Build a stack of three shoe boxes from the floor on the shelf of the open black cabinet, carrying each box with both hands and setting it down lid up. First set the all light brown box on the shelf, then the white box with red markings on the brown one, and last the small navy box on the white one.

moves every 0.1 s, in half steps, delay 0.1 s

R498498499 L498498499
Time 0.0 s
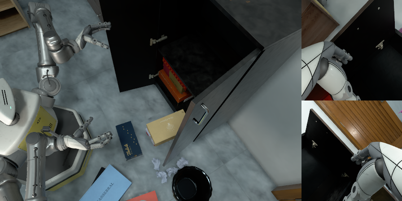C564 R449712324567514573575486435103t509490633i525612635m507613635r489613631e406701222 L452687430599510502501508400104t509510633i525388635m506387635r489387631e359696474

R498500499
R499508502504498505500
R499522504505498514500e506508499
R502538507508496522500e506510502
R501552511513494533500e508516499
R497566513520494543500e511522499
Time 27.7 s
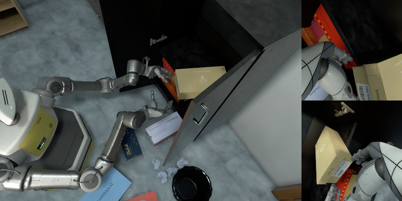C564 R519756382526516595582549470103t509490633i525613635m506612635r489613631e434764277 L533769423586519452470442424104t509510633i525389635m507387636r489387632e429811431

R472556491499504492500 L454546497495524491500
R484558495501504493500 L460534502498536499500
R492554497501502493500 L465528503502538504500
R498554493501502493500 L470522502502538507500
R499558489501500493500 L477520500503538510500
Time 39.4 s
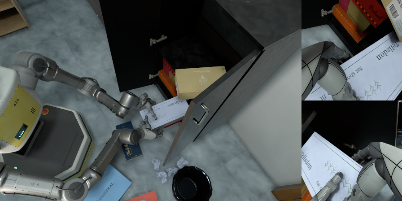C564 R511788358518551584576547455103t509494633i525615634m506615635r489613631e423738262 L515789375569557455494443418104t509510633i525389635m506388636r489387632e408781413

Rm501489502 Lm500512501
hold
Rm501488502
hold
Rm501487502 Lm499511501
hold
Rm501487502
Ri502499500m501487502 Li498513503
hold
Rm501486502 Lm499511500
hold
R491498515i501500500 L500496487
R484502511507492501500m501486502 L492500481497504498500
R472506504510490500500 L482504474497506498500
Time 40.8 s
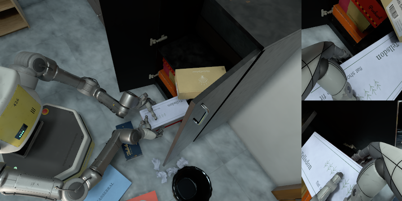C564 R511788358518551584576547455103t509494633i526614634m507614635r489613631e423738261 L515789375569557455493443418104t509510633i525389635m506388635r489387632e407781413

R459512494514488501500m501485502 L469510466496508499500m500510501
R447514484518488503500 L458514460496510499500
R432514473523486503500i500499500 L444514454496514499500m500511502
R420508466529484502500m501485502 L435508450496520499500
R413490463534486501500t500497500m501485502 L431488449496528499500m499511502
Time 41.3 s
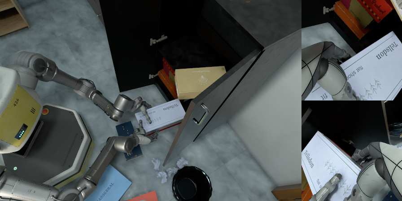C564 R499792350513542590577553464103t509494633i526614634m507613635r489613631e413747246 L504793369566557451488443418104t509510633i525388635m507387635r489387632e398785413

R410466466537488501500t499496500 L434464454494536498500
R425434482537494498500i500501499 L456434469493540499500
R446408501534498496500i500502499 L481412482493542499500
R467392520529502495500i500504498m501486503 L504394495494544501500
R483386532526504495500 L518388503494542501500
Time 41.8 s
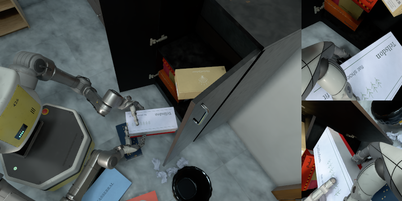C564 R483777341515519597578558476103t509490633i525611635m506611635r489613631e397756232 L492779364549557434466443425104t509510633i524387635m506387635r488387632e400782421

R497382540522504494500i501506497 L527386508494538501500
R507384546519504495500i500503499m501491502 L533388510493536499500m500513502r500501500
R514386554518504493500i500501500m501495502 L537388514493534499500
R519392557516504492500m501499502 L541392519494532501500i499515503
R528396562516504492500m501504503 L546398526496530499500m499515502r500503500
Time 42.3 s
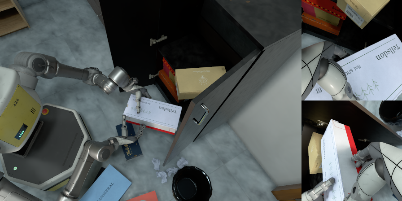C564 R485748348526507596577558475099t509490633i525612635m506599635r489613631e402757241 L501750370528556422446442439104t509512632i525387635m507385635r489385631e421767428

R537402567515502491500m501508502 L552404530496526499500t500497501
R548414575513500493500m501511502 L558416540496522499500r500504501
R559424581512496491500m501514501 L562426548497516500500t501496501m499516502
R569442587m502517501 L566444556
R577460590506490495500m502519500 L568462563497502500500t501496501m499517502r500504501
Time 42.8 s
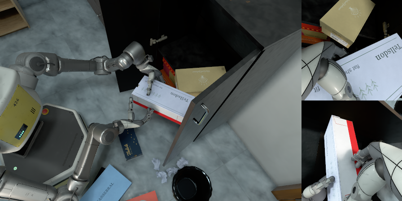C564 R497727362530499595579556475100t509490633i525613635m506600636r489613631e415750260 L516729383515556419437442448104t509512632i525387634m507385635r489385631e436749434

R582478594505486496500m502521500 L570482567496496499500m499518502r500505501
R585490593505484496500m502521499 L567494567496492499500t500496501i499516504m499519502
R583498589505486496500m501519499 L563502562497490500500r500505502
R577502587505486496500 L563504556497490500500t500501500m499520502
R567504580505484496500m501499502 L559508548496492502500t500502500m499520502
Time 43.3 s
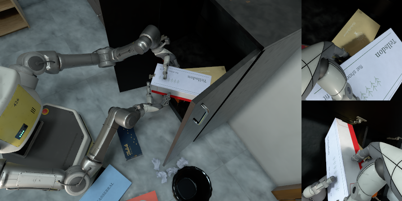C564 R516725380524499597580556480103t509490633i525614634m507625633r489613631e425738276 L534726402520557420440443444104t509507633i525385634m506385635r489388631e440740438

R560506572505486496500 L552512540494494501500t500503500
R549512561505488496500i500494502m500491504 L546518528496496499500r501502500
R537520554m500488504 L538528517i500516504r501501500
R522526540i500493502m500485504 L528532504m500519501
R507526531i500493502m500483504 L518536493
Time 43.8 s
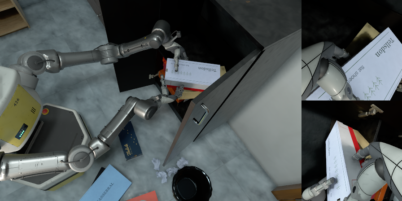C564 R534730393520500598582555484103t509490633i525615634m507628633r489613631e430720299 L549732417526558423445443439104t509510633i524386634m506387635r489389632e444733437

R494522524i500494502m500482504 L508532486m500519501r500499500
R484514521m500480503 L502526481
R477506520m500478503 L498514480r499499499
Rm500479503 Lr499499499
Ri501501500m500484503
